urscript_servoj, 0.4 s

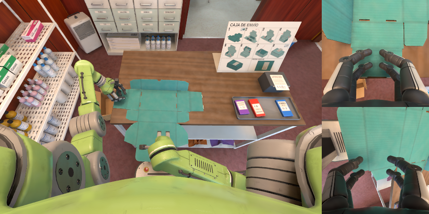R joints -71 -68 75 101 28 -127 114, 225 -10 89, 31 -1 -95, 95 -4 31, 55, tips 19 -36 146, 18 36 146, -18 35 146, -18 -36 146. L joints 19 6 53 33 72 -128 27, 533 240 26, -2 -47 -88, -100 5 0, 16, tips 18 16 146, 18 -16 147, -18 -14 146, -18 17 146. Torso joints 728. Base. Head 0 63. Camera 93 -1 735, 46 0 -89, 0 -100 0
servoj([-1.2351, -1.1855, 1.3030, 1.7673, 0.4807, -2.2204, 1.9857]) # right
rq_move(144) # right
set_thumb([0.019, -0.036, 0.146]) # right
set_index([0.018, 0.036, 0.146]) # right
set_middle([-0.018, 0.035, 0.146]) # right
set_ring([-0.018, -0.036, 0.146]) # right
servoj([0.3376, 0.1045, 0.9261, 0.5796, 1.2607, -2.2344, 0.4749]) # left
rq_move(223) # left
set_thumb([0.018, 0.016, 0.146]) # left
set_index([0.018, -0.016, 0.147]) # left
set_middle([-0.018, -0.014, 0.146]) # left
set_ring([-0.018, 0.017, 0.146]) # left
set_torso([0.728])
set_base([0.000, 0.000, 0.0000])
set_head([0.0001, 1.0980])

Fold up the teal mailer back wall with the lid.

servoj([-1.6032, -1.1281, 1.1460, 1.7014, 0.3620, -2.1488, 2.3316]) # right
rq_move(143) # right
set_middle([-0.018, 0.036, 0.146]) # right
servoj([0.3390, 0.1072, 0.8953, 0.5852, 1.2386, -2.2050, 0.4486]) # left
rq_move(222) # left
set_thumb([0.018, 0.017, 0.147]) # left
set_middle([-0.018, -0.016, 0.147]) # left
set_ring([-0.018, 0.017, 0.147]) # left
set_torso([0.727])
set_base([0.000, 0.000, 0.0001])
